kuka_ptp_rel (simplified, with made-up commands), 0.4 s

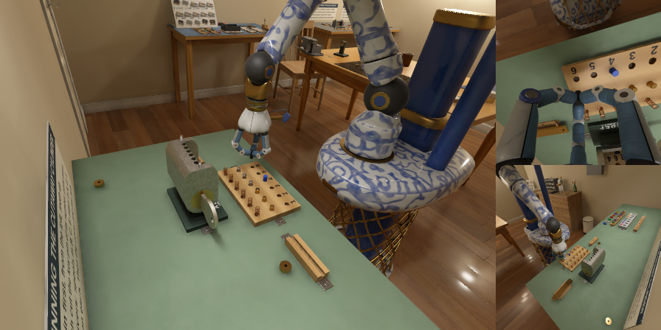R joints 68 28 53 127 -35 41 -36, 386 -137 66, -1 0 -100, 71 71 -1, 6, tips 0 -11 132, 9 5 132, -10 6 132. Torso joints 494. Base. Camera 767 443 514, -44 -69 -58, -87 49 7

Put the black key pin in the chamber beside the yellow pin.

PTP_REL {A1 -6.91, A2 1.04, A3 2.24, A4 -14.34, A5 4.98, A6 12.98, A7 -0.01}
GRIP(0.0)
